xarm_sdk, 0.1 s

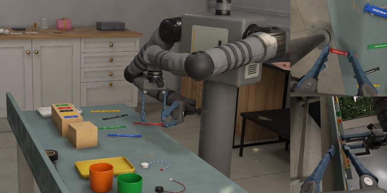R 195 -133 2, 96 29 0, 0 0 100, 30. L 288 -122 33, 5 5 -100, 73 -68 0, 66. Camera 1674 1127 598, -71 -66 -25, -69 72 3
right.set_servo_cartesian([195.3, -132.9, 1.6, 89.8, 0.1, 107.0])
right.set_gripper_position(203)
left.set_servo_cartesian([288.3, -122.1, 32.8, 179.8, -3.7, 47.0])
left.set_gripper_position(453)

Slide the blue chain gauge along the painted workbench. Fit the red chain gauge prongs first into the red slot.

right.set_servo_cartesian([195.4, -132.8, 1.7, 89.8, 0.1, 107.0])
left.set_servo_cartesian([332.6, -112.6, 63.8, 180.0, -3.0, 45.9])
